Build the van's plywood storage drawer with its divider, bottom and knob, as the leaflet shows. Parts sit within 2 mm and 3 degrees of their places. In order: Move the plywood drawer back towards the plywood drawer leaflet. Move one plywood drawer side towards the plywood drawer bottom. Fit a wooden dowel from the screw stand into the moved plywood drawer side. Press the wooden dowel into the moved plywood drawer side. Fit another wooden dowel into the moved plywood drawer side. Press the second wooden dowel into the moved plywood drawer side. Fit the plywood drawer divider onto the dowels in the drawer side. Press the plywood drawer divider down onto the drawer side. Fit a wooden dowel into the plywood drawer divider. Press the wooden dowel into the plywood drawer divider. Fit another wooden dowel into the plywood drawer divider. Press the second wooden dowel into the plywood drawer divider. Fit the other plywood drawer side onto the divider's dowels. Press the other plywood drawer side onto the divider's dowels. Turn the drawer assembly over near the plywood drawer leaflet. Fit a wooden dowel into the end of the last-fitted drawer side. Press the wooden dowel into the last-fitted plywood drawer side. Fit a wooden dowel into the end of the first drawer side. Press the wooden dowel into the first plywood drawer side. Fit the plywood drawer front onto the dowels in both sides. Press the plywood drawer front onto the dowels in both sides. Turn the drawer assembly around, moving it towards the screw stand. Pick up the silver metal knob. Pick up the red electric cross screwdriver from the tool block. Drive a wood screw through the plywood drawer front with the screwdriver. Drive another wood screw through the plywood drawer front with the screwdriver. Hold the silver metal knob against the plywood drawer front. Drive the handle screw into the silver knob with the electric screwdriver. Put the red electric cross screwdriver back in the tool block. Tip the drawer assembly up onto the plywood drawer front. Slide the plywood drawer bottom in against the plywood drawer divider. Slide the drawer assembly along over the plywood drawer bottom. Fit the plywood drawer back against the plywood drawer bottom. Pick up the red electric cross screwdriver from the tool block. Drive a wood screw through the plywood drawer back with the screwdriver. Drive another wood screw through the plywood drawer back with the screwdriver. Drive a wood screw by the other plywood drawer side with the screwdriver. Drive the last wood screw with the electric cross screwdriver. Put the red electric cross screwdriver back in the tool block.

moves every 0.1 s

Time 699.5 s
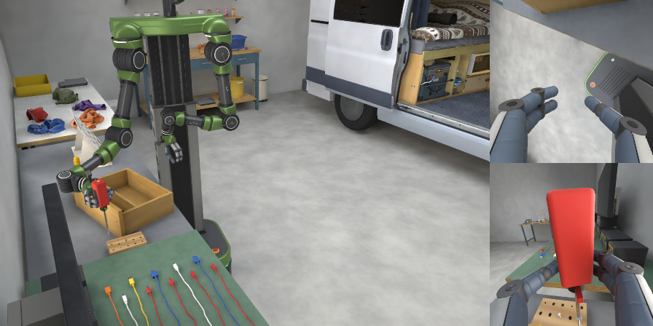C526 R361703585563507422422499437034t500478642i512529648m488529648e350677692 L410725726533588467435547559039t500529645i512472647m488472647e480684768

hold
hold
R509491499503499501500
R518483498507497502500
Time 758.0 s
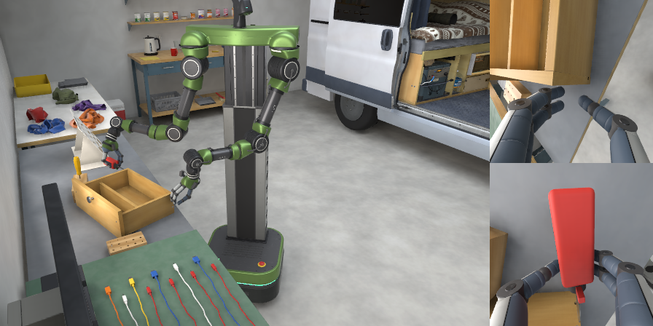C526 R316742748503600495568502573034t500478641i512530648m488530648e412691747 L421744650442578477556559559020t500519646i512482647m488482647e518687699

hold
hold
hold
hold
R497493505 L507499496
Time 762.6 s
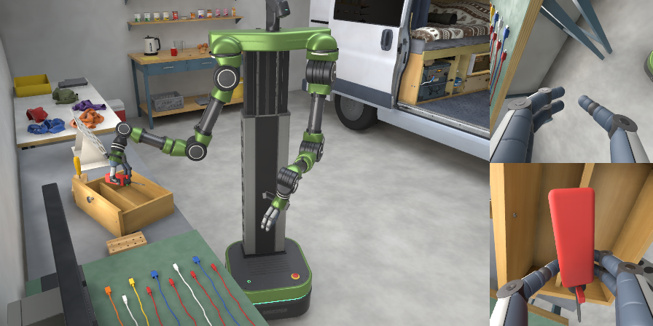C526 R359717652504600496540502591034t500479641i512530648m488530648e445688680 L527744595453578459533559574020t500519646i512482647m488482647e584694684

hold
hold
hold
R503488492500498506500
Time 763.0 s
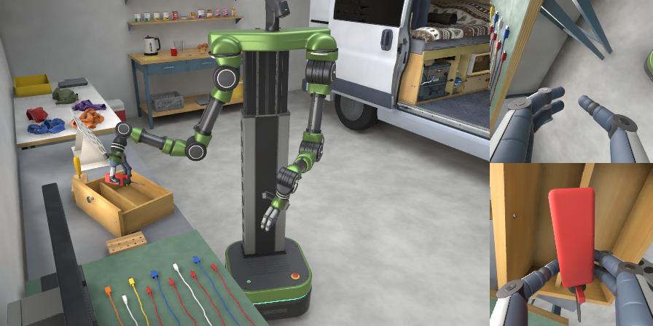C526 R358717652504600496540502591034t500479641i512530648m488530648e445688681 L526744596453578459533559574020t500519646i512482647m488482647e584694684

R504479483500495511500
R505472472499492518500
R506470465499490523500
R508472460499489525500
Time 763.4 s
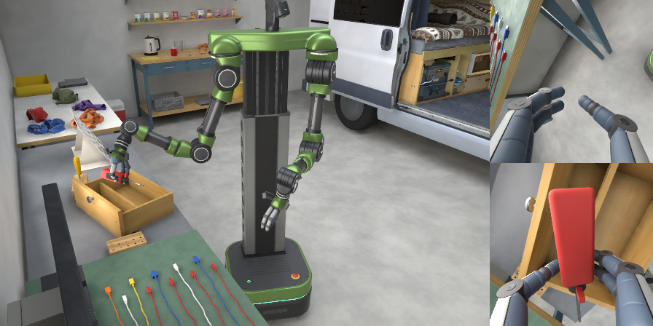C526 R359708642482598495530510595034t500479641i512530648m488530648e450690679 L526744596453578459533559574020t500519646i512482647m488482647e584694684

R508475459499489526500
R507479459499489526500
R507482459499489526500
R507484459499489526500
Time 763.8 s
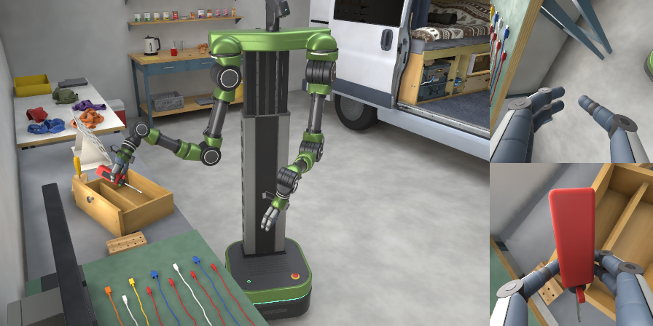C526 R361701627454588490512518598034t500479641i512530648m488530648e460693677 L526744596453578459533559574020t500519646i512482647m488482647e584694684

R507486459499489526500
R507489460499489527500
R507491460499489527500
R507494460499488526500
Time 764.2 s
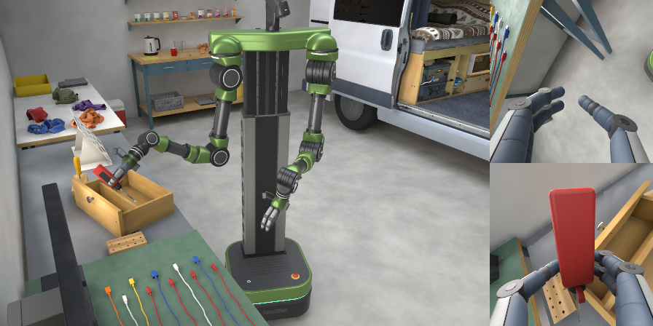C526 R362697612430569481493519598034t500479641i512530648m488530648e469695678 L526744596453578459533559574020t500519646i512482647m488482647e584694684

R506495460499488526500
R505498460499488526500
R506500460498489526500
R506503460498489526500
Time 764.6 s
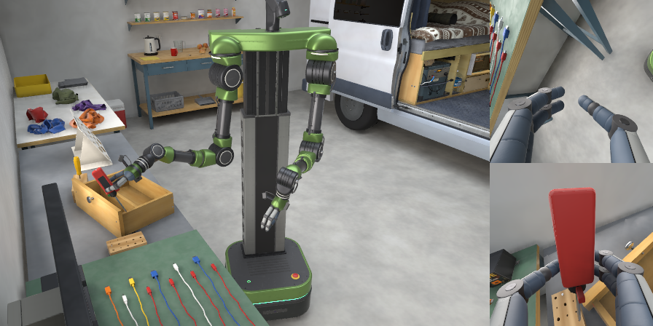C526 R363697596416544469473515595034t500479641i512530648m488530648e474695679 L526744596453578459533559574020t500519646i512482647m488482647e584694684

R505505460499488526500
R505509460499488526500t500538476m500461484
R504513461499489526500
R504520466499491523500
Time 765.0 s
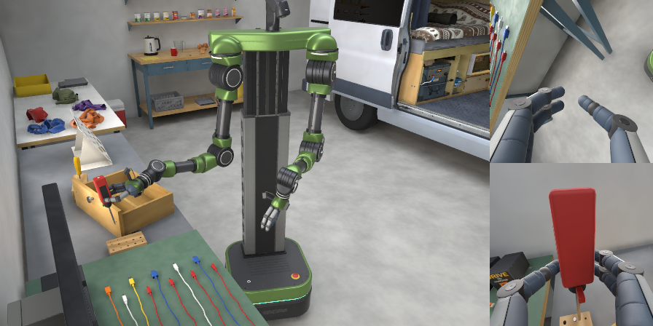C526 R365699583411520458459507591034t500479641i512530648m488530648e474695677 L526744596453578459533559574020t500519646i512482647m488482647e584694684

R503526473500492519500
R502529484500495512500
R501529493
R501527499
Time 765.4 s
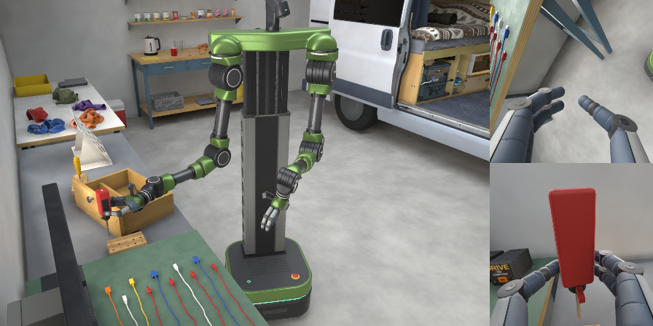C526 R365711575412504452452499588034t500479641i512530648m488530648e470695674 L526744596453578459533559574020t500519646i512482647m488482647e584694684

R501522501
R501514502
hold
R501501501
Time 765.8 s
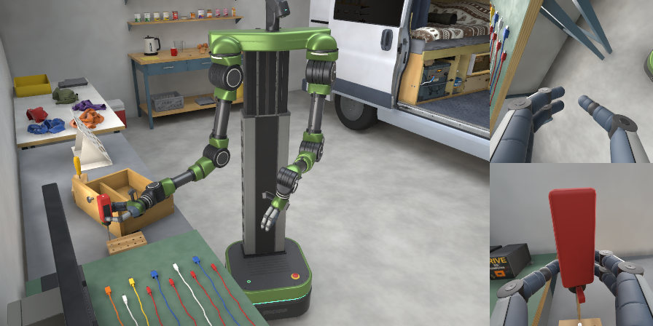C526 R365716576412504452452499588034t500479641i512530648m488530648e469694673 L526744596453578459533559574020t500519646i512482647m488482647e584694684

hold
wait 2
R503499502
R504500503
hold
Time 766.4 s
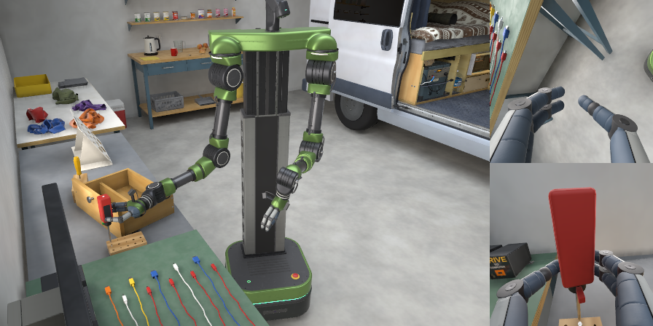C526 R366717576412504452452499588034t500479641i512530648m488530648e470694674 L526744596453578459533559574020t500519646i512482647m488482647e584694684

hold
hold
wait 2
R501500501
R501502501
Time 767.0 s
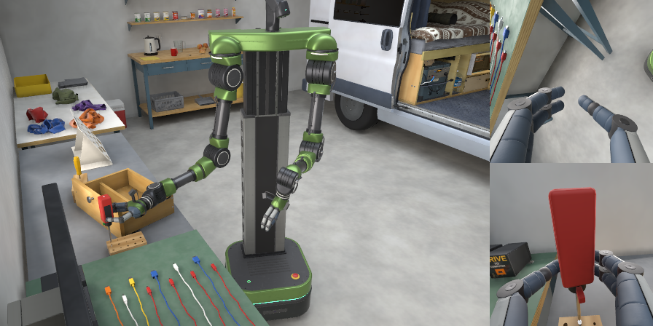C526 R366717576412504452452499588034t500479641i512530648m488530648e470694674 L526744596453578459533559574020t500519646i512482647m488482647e584694684

R501504501
R501504501t500539475i500461484
R501504501
R501503501
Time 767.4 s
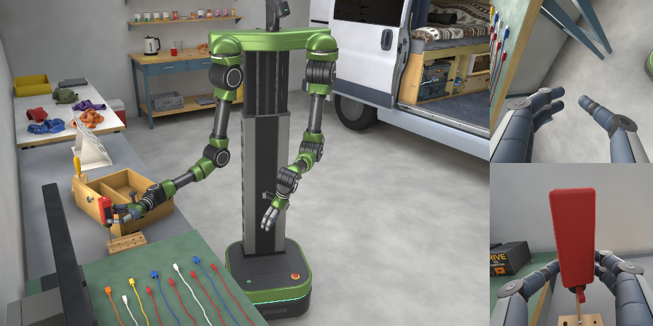C526 R366719576412504452452499588034t500479641i512530648m488530648e469694673 L526744596453578459533559574020t500519646i512482647m488482647e584694684

R501503501
hold
hold
hold
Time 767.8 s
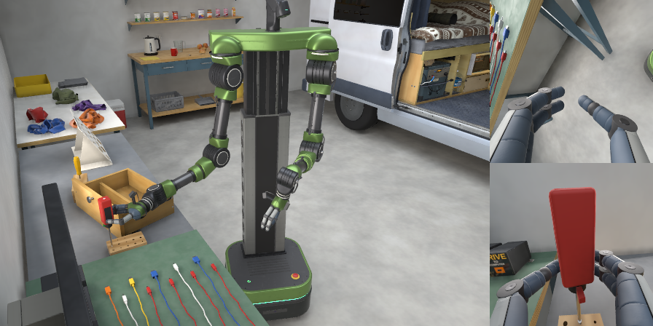C526 R366719576412504452452499588034t500479641i512530648m488530648e469694673 L526744596453578459533559574020t500519646i512482647m488482647e584694684

R501502502
hold
hold
hold
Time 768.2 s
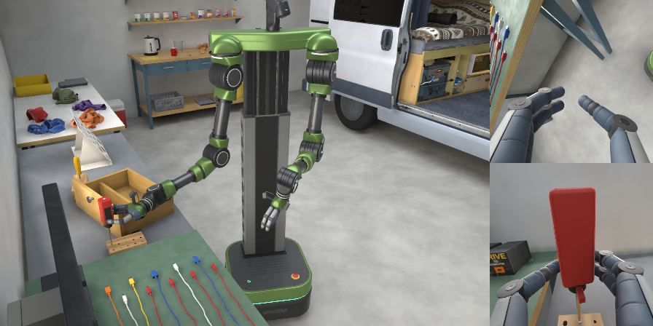C526 R366719576412504452452499588034t500479641i512530648m488530648e469694673 L526744596453578459533559574020t500519646i512482647m488482647e584694684

R501495502
R501490502
R501484501
R501480501
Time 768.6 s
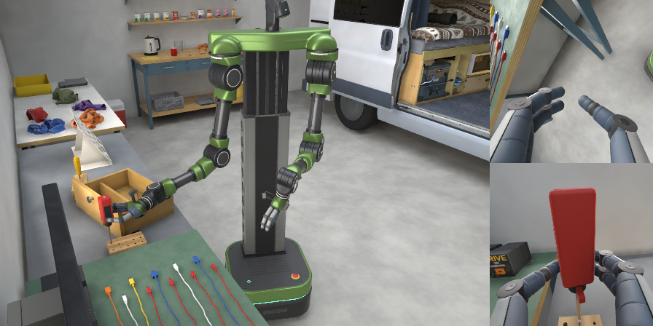C526 R366716576412504452452499588034t500479641i512530648m488530648e470695674 L526744595453578459534559574020t500519646i512482647m488482647e584694684

R501479501
R501479501
R501479501
R501478501
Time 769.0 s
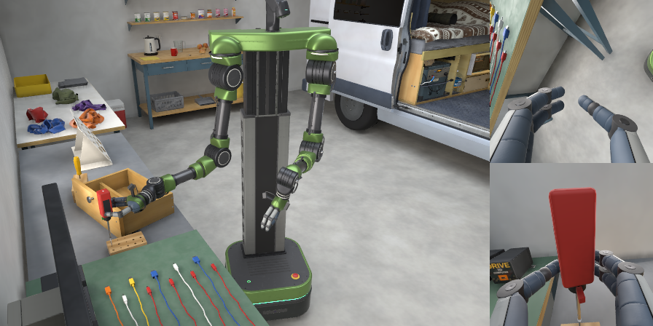C526 R366710576412504452452499588034t500479641i512530648m488530648e471695674 L526744596453578459533559574020t500519646i512482647m488482647e584694684

R501477501
R501478501
R501483501
hold
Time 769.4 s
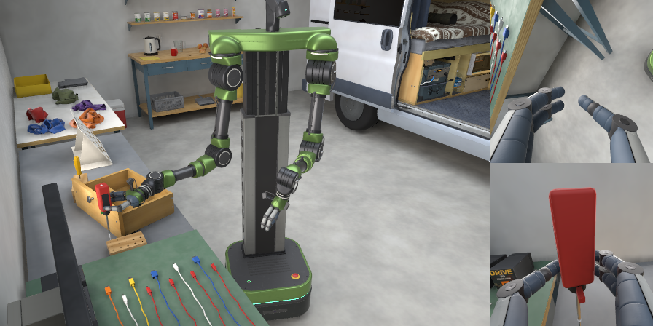C526 R366704576412504452452499588034t500479641i512530648m488530648e471695675 L526744596453578459533559574020t500519646i512482647m488482647e584694684

hold
hold
hold
R490494503
R478489505
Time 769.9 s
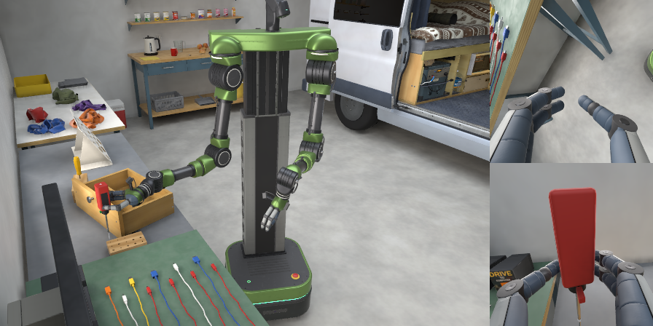C526 R364702576412504452452499588034t500479641i512530648m488530648e471695675 L526744596453578459533559574020t500519646i512482647m488482647e584694684

R461482507
R448477508
R437474509
R433472510
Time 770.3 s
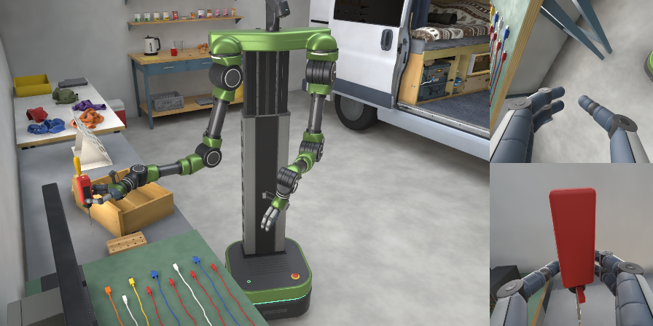C526 R345695578412504452452499588034t500479641i512530648m488530648e460692669 L526744596453578459533559574020t500519646i512482647m488482647e584694684

R435472510
R442474510
R456479508
R470485506
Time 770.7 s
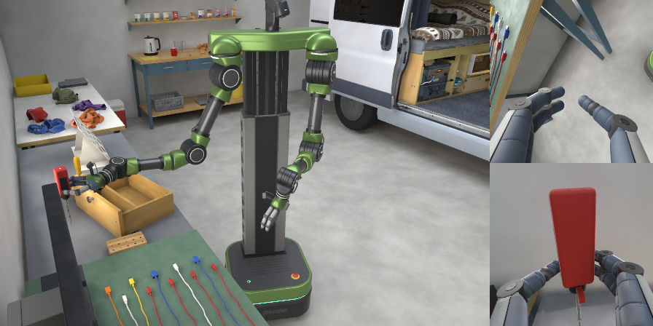C526 R326688581412504452452499588034t500479641i512530648m488530648e444685664 L526744596453578459534559574020t500519646i512482647m488482647e584694684

R485491504t500539474
R494494502
hold
hold
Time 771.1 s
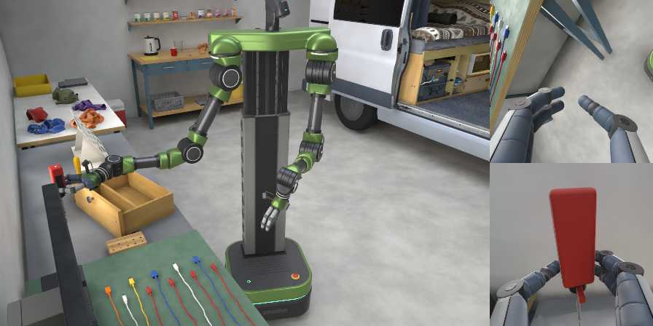C526 R323686581412504452452499588034t500479641i512530648m488530648e440683663 L526744596453578459533559574020t500519646i512482647m488482647e584694684

hold
B499500499
R501498502 B493496492
B482490479
B469483464
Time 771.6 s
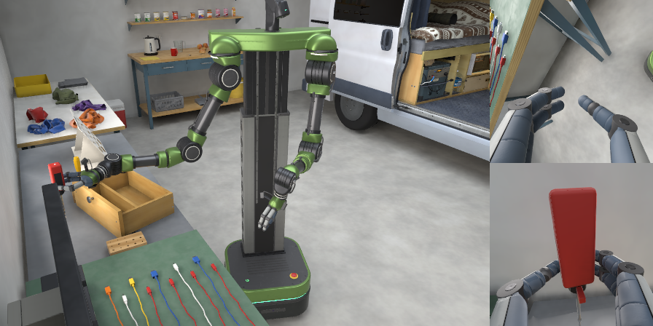C526 R320686586412504454453499589034t500479641i512530648m488530648e436683669 L523744597452578460535559573020t500519646i512482647m488482647e581694685

B458479452
B451475444
B447474440
B448474440
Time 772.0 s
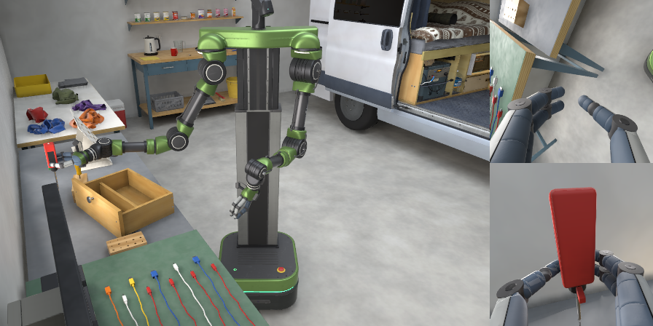C526 R286687648405504470470500595034t500479641i512530648m488530648e418683705 L489744623446578469547559566020t500519646i512482647m488482647e563694698

B453477445
B461481454
B472486466
B484492481
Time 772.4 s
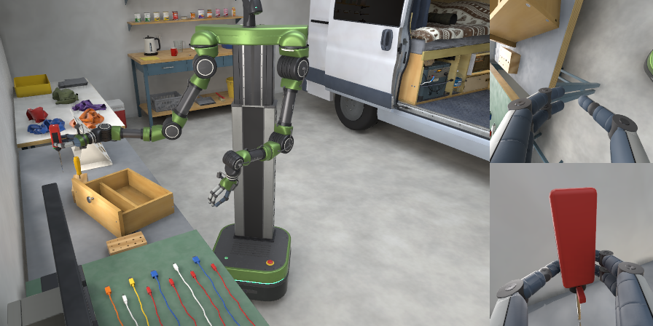C526 R269686700401504483483500599034t500479641i512530648m488530648e407683738 L466744647442578477556559558020t500519646i512482647m488482647e550694710

hold
hold
hold
R500499500
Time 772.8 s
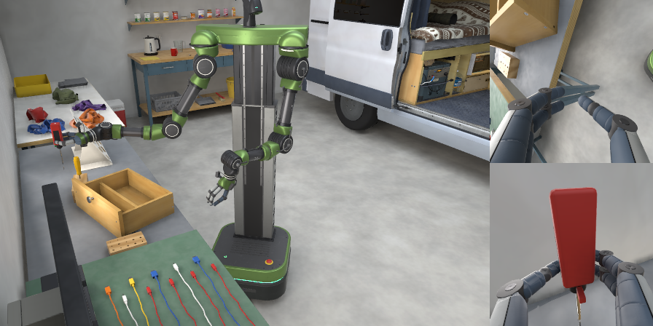C526 R269686702401504484484499599034t500479641i512530648m488530648e407683740 L465744647442578478556559558020t500519646i512482647m488482647e549694711

hold
hold
hold
hold
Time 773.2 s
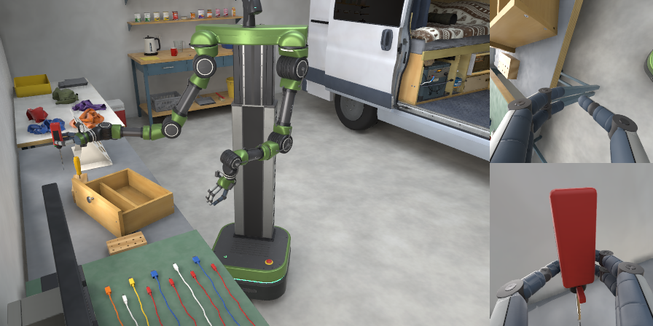C526 R268686704401504485485499599034t500479641i512530648m488531648e406683740 L464744648442578477557559558020t500519646i512482647m488482647e549694711

hold
hold
hold
hold
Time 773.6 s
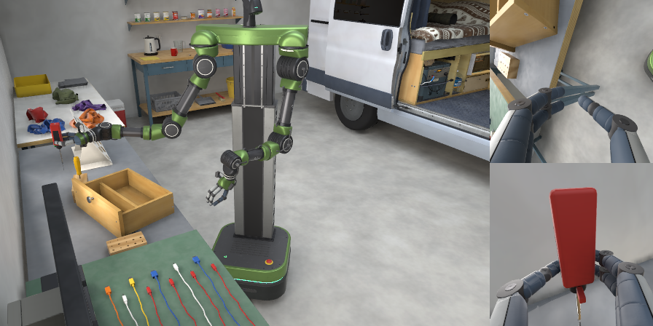C526 R268686703401504485484499599034t500479641i512530648m488530648e407683740 L465744647442578478556559558020t500519646i512482647m488482647e549694711

R491494507499500497500 L491501501
R479491512498500493500 L480504501
R466491521497501486500 L463507501
R459495527495502481500 L450510501
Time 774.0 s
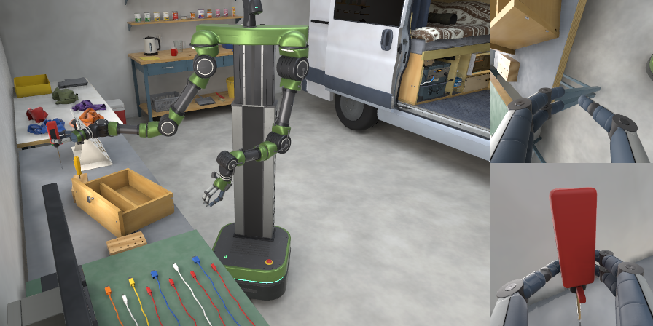C526 R262685706402511485485502599034t500479641i512530648m488530648e400679741 L458746648442578478556559558020t500519646i512482647m488482647e545693708

R463502533494503476500 L439511502
R471510535494504474500 L435512502
R482518536494505473500 L438511502
R491522534494506474500 L446510502
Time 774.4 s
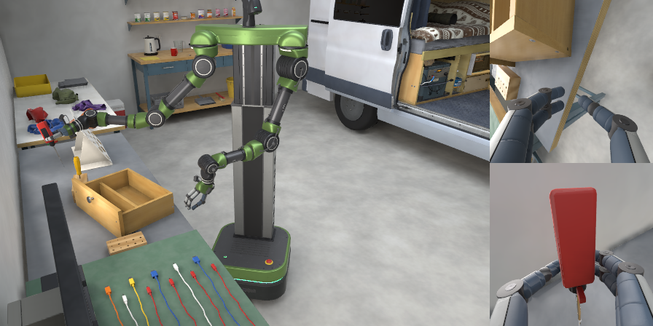C526 R250690718409539487491513599034t500479641i512530648m488531648e386667745 L436750648442578477557559558020t500519646i512482647m488482647e529686700

R500526533493507474500 L459507502500499500500
R507528532494508474500 L472505501
R513531532494509474500 L485502501
R518532531494509474500
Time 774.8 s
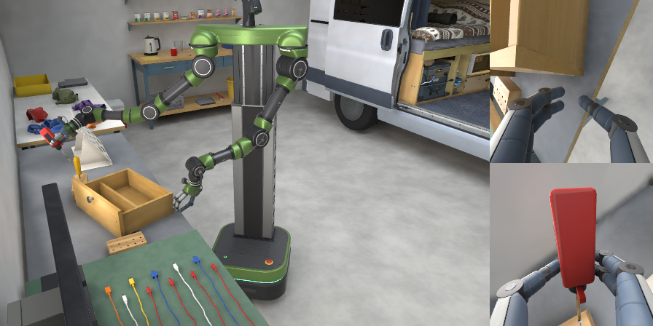C526 R251701729425566490506521598034t500479641i512531648m488531648e380660749 L424753648442578477556559558020t500519646i512482647m488482647e518680696

R525534531494510474500
R530535529495511475500
R536537528495512475500t500539473
R540538527496513476500
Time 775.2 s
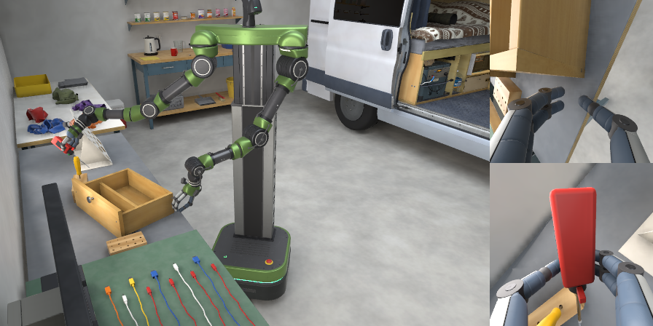C526 R259713739445583493523523594034t500479641i512531648m488531648e380660753 L423753648442578477556559558020t500519646i512482647m488482647e517679696

R545539526496514476500
R548540525496515476500
R553541522496515477500
R557542521497515478500
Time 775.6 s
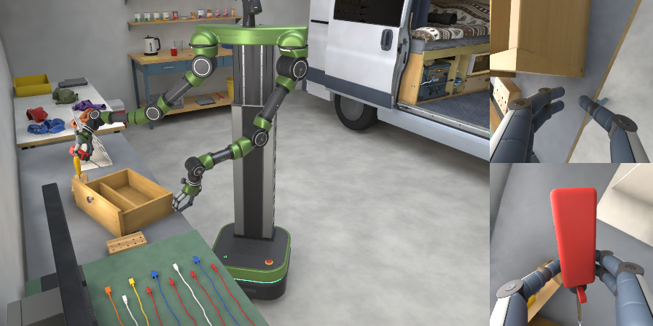C526 R277730748474597495548517586034t500480640i512531648m488531648e385665755 L423753648442578477556559558020t500519646i512482647m488482647e517679696

R560543518497514480500
R561542514498513482500
R558540510498512485500 L501499501
R552535506499510488500
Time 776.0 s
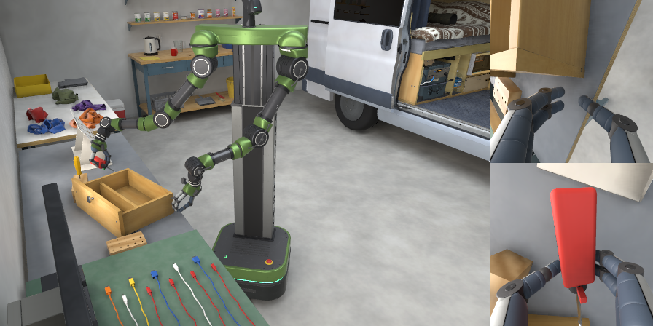C526 R298746754496600495564507576034t500480640i512531648m488531648e396675756 L423753648442578477556559558020t500519646i512482647m488482647e517679696

R540524500499506492500
R527512495500503496500
R515503494500501498500
R508500496
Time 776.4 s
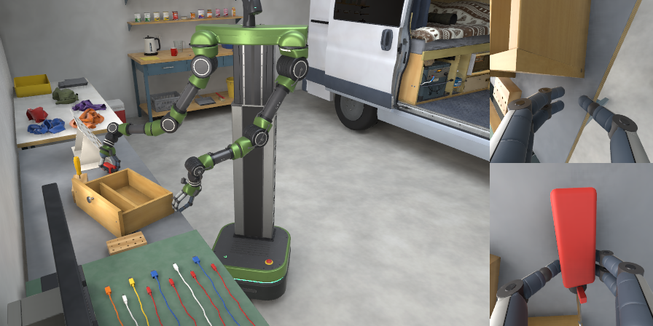C526 R309753753503600494569503573034t500480640i512531648m488531648e404681755 L423753648442578477556559558020t500519646i512482647m488482647e517679696

hold
hold
hold
R503499498501500501500 L498499504499500501500
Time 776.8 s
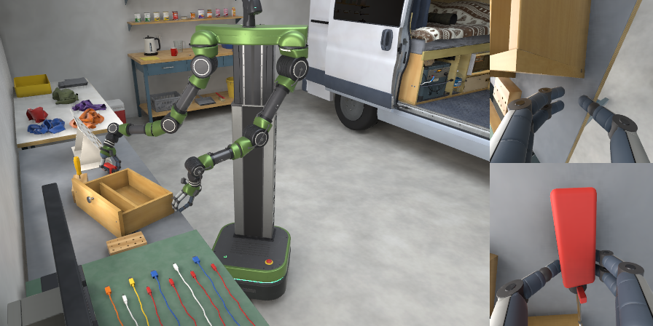C526 R310753752504600494569502573034t500480640i512531648m488531648e404681755 L423753648442578477556559558020t500519646i512482647m488482647e517679696

R505500495 L494500507
R505501494 L494500508
hold
hold
